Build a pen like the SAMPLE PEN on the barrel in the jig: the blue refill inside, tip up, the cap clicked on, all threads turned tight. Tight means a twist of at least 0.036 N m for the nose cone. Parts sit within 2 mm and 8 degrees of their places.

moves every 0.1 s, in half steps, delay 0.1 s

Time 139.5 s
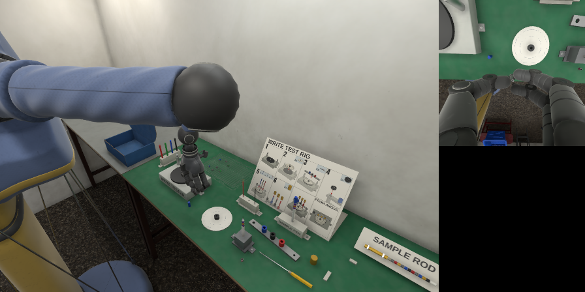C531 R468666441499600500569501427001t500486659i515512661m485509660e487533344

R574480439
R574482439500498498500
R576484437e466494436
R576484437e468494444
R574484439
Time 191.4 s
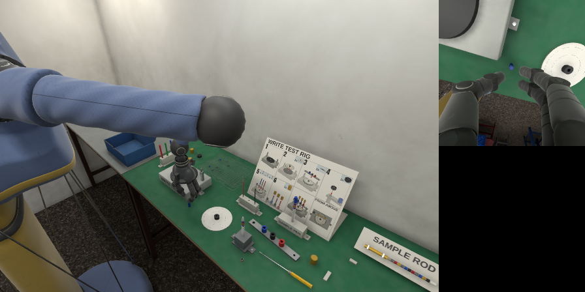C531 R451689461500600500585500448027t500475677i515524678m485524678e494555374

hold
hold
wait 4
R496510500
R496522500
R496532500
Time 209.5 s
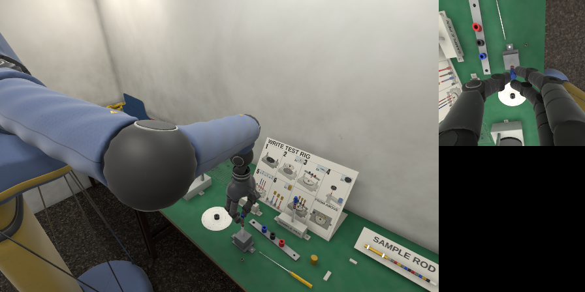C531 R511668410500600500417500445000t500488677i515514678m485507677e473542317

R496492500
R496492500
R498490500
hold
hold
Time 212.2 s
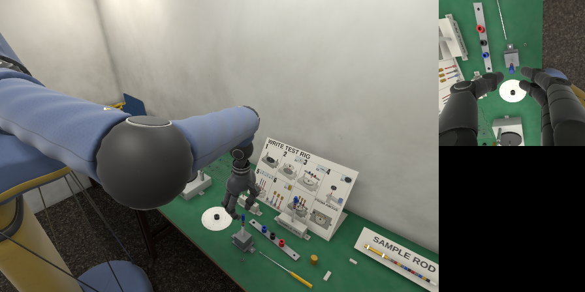C531 R511660410500600500417500445038t500469677i515529679m485529678e472540315

R468442472
R453458457m500503500
R446470450
R449482451
R457490463
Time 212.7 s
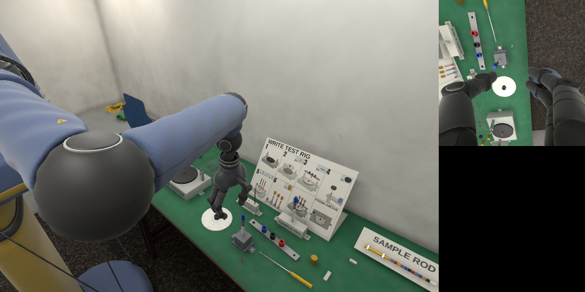C531 R499648398501600501417501445059t500458677i515540678m485540678e460539300

R468494474
R481496485
R490496495
hold
hold
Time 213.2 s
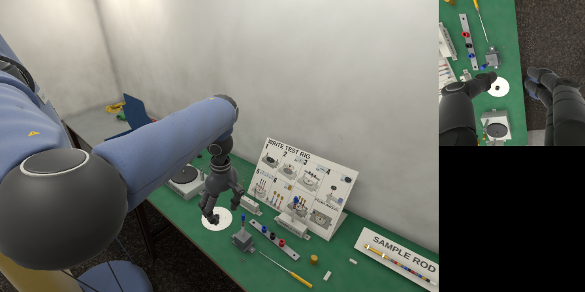C531 R495647394500600500417500444059t500458677i515540678m485540678e456540296

hold
hold
hold
hold
hold
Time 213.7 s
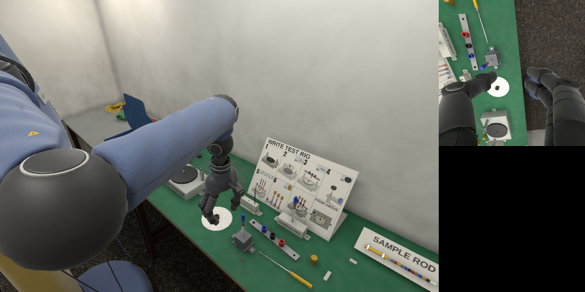C531 R495647394500600500417500444059t500458677i515540678m485540678e456540296

hold
hold
hold
hold
hold
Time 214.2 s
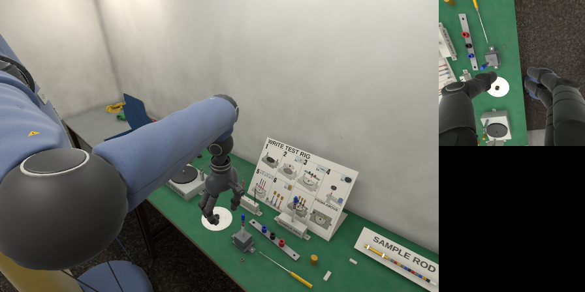C531 R495647394500600500417500444059t500458677i515540678m485540678e456540296

done
